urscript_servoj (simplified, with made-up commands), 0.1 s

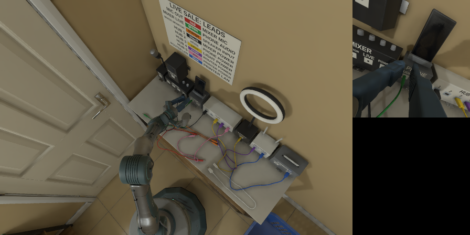R joints -25 30 110 59 -48 136, 723 151 950, 93 -27 -26, -24 -96 15, 16. Torso joints 20. Base. Camera 273 -177 2046, 27 28 -92, 45 -88 -14
servoj([-0.4408, 0.5256, 1.9168, 1.0264, -0.8449, 2.3778])
rq_move(210)
set_torso([0.020])
set_base([0.000, 0.000, 0.0000])

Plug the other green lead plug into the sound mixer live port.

servoj([-0.4218, 0.4294, 1.9305, 1.0984, -0.6171, 2.1737])
rq_move(96)
set_base([0.000, 0.000, 0.0001])
